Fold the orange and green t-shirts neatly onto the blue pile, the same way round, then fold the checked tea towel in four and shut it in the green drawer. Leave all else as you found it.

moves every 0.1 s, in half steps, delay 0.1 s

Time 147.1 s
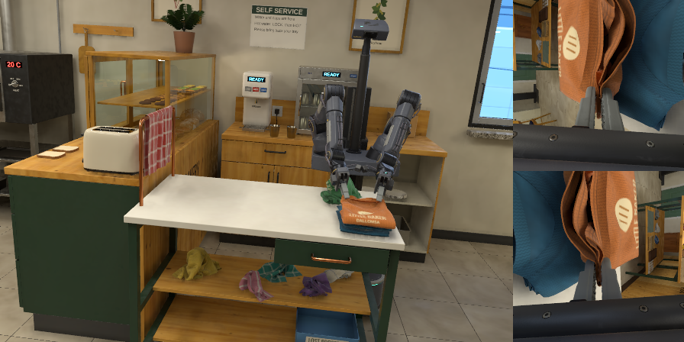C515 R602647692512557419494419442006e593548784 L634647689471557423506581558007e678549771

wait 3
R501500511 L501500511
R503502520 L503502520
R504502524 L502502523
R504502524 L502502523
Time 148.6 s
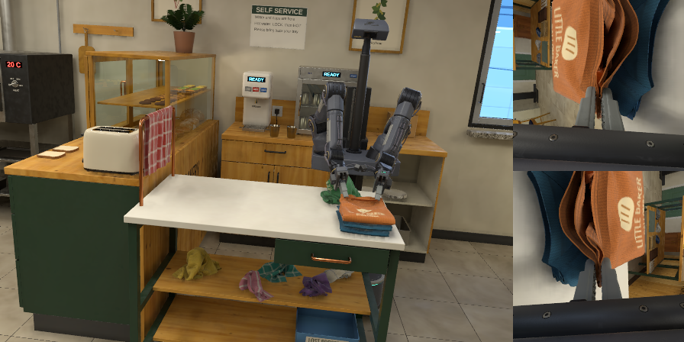C515 R603648701512558419494419442006e595545786 L635649698471557423506581558007e679547772

L501498502
hold
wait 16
R499504502 L499504502
R498510501 L498512501
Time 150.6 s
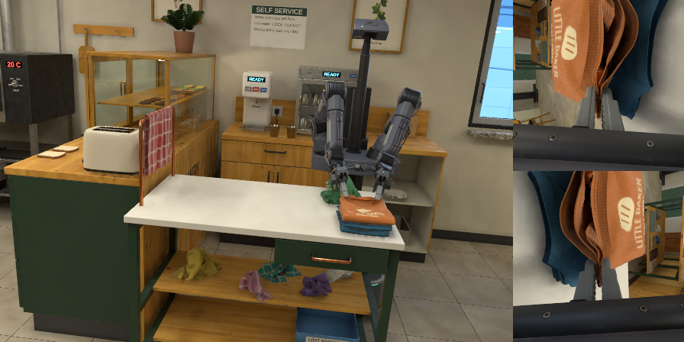C515 R603648701512557419494419442006e595545786 L635649698471557423506581558007e679547772

R496514501 L498514501e503518490
R497514503 L497514503
R497514503 L497512503
R497512503 L498512501
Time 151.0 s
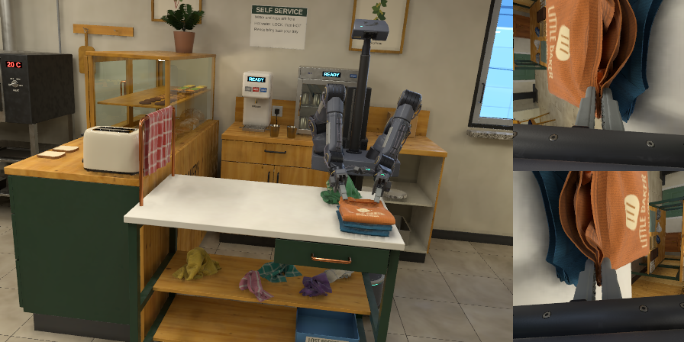C515 R602651701512557419494419442006e595547784 L634652698471557423506581558007e679550771

R498508501
hold
L501502502
hold
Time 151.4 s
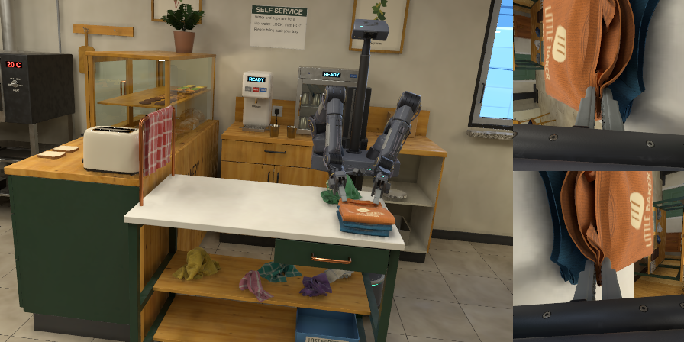C515 R602653702512557419494419442006e595549783 L634653698471557423506581558007e678551770

hold
R500496500500500500510 L500500500502500501510
R500496500500500500508 L500498500502500501508
R501494498 L501496498
R499494498500500500516 L501496498500500500515
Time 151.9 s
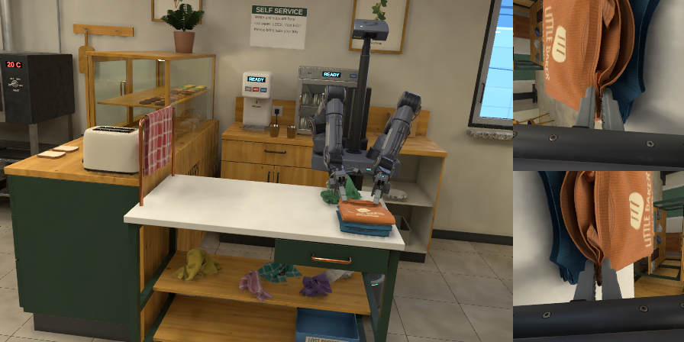C515 R602653701513558419494419442006e594549784 L634653698471557423506581558007e679551770

R499494498 L501494498
R500494500500500500515 L500496500500500500515
R500494500 L501494498
R501498502 L500492500
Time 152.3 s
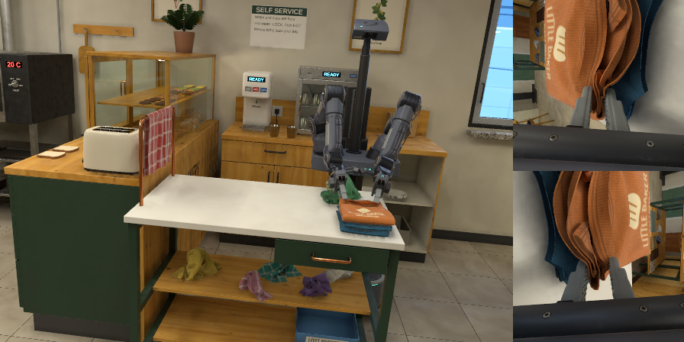C515 R602652700513557419494419442029e594548784 L634652697471558424506581559015e679551770

R501494511502500501500 L502496513502500499500
R502490521504500499500 L504492522504500499500
R503488526 L503490526504500499500
R503488526504500499500 L500490527504500499500
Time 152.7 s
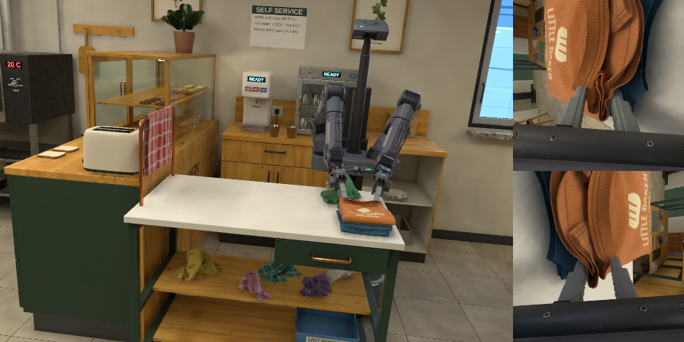C515 R602651703513559420494420440029e594546785 L634651699471559424506580560030e679548772

R503490526 L501490525504500499500
R503490526504500499500 L503490526504500499500
R503490526504500499500 L503488526504500501500
R504490524506500500500 L504488524506500500500
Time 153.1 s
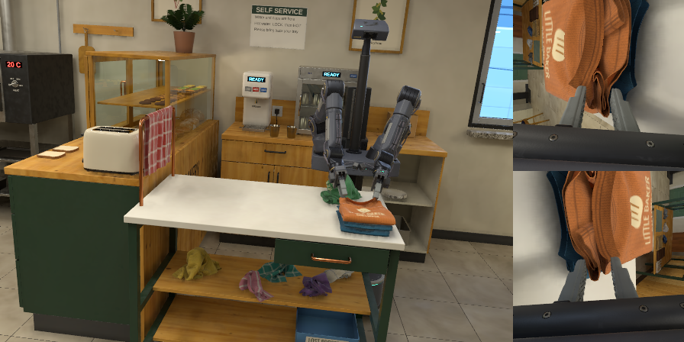C515 R602649708513561422493422438029e594542788 L635649704471561426507578562030e679544774

R502484513515500500500 L502484513515500498500
R501476504523500498500 L501478504524500496500
R498472499528500498500 L500474500528500498500
R499472498530500498500 L499472498528500498500
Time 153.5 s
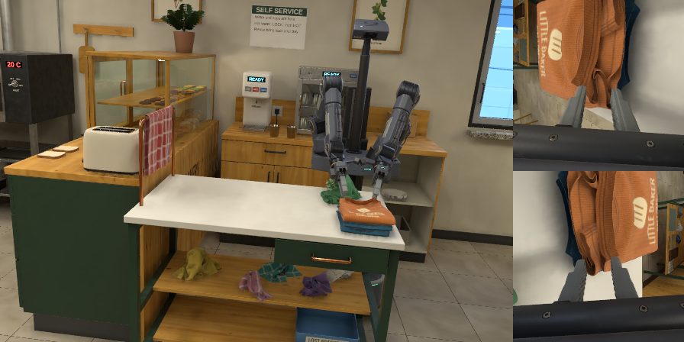C515 R603646711513569429493429430029e590537792 L635646707472569434508571570030e677539779

R499472498530500498500 L499472498528500498500
R501472498528500498500 L498472499530500498500
R500472500528500498500 L500472500530500498500
R500476500528500498500 L502476501526500497500e459504511
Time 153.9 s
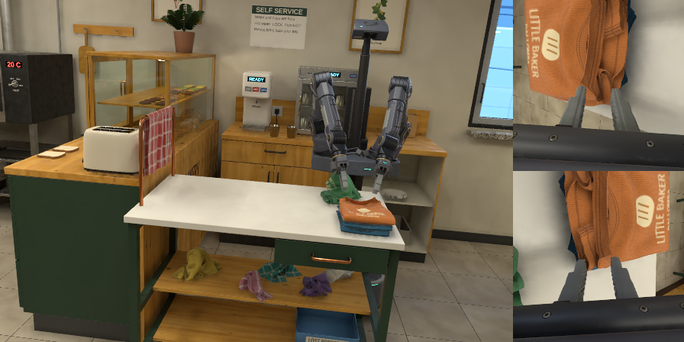C515 R603640710515583446491446416029e579535795 L635640706473582450509554584030e669534786

R501484502518500497500 L502484501518500497500e471506506
hold
hold
hold
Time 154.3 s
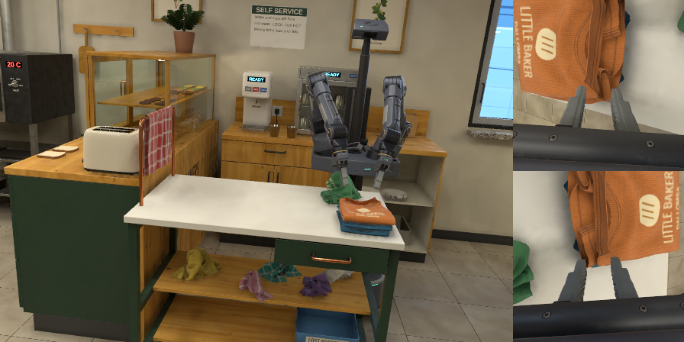C515 R602637710517589457490458410029e575536795 L635637706475589461510542590030e664535788

hold
hold
R502500501
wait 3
R499502481506500500493 L498500479506502502493
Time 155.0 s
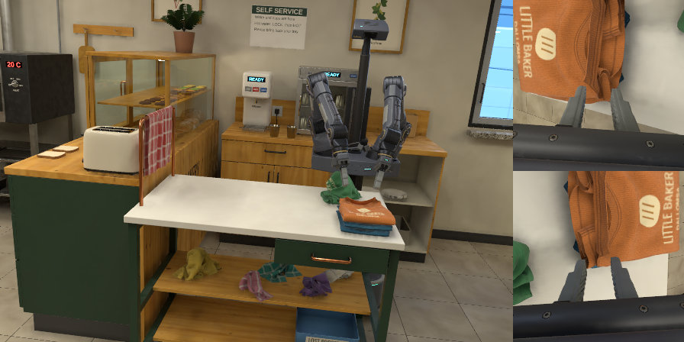C515 R603637710517589457490458410029e575536795 L635637706475589461510542590030e664535788

R498504458513502498486 L494502455514504502485
R498506448518504495500 L493508444518506501500
R500504450516504494486 L493506446516506501479
R499502452516504494500 L492502448516506501500
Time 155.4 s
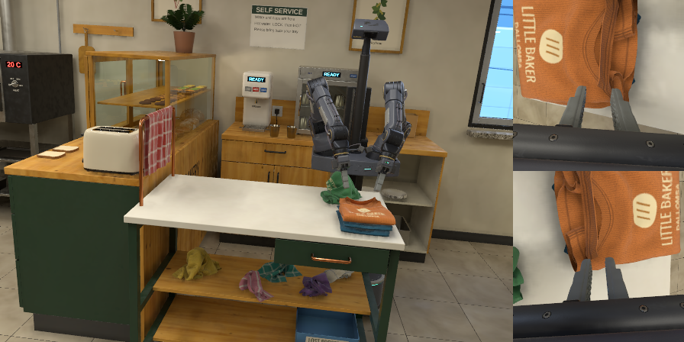C515 R602638702518592464488466407015e575544789 L634638698474592470512534593030e663542781

R498504456516504496500 L493504452516504501500
R500518473511502497500 L496518470512502501500
R502532492507500498500 L498532491506500502500
R501538502504500499500 L499536502504500501500
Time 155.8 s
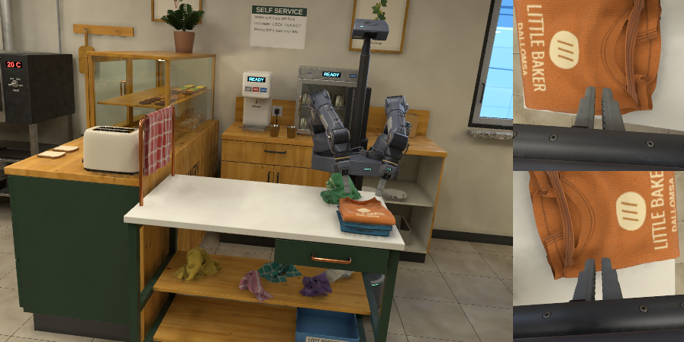C515 R602640693520595475485477404007e578556781 L632640688473595482515523596008e664557771

R499536504504500499500 L501536502504500499500
R499538502504500499500 L501540502504500499500
R501536502504500499500 L501534504504500499500
R503522511 L503520511
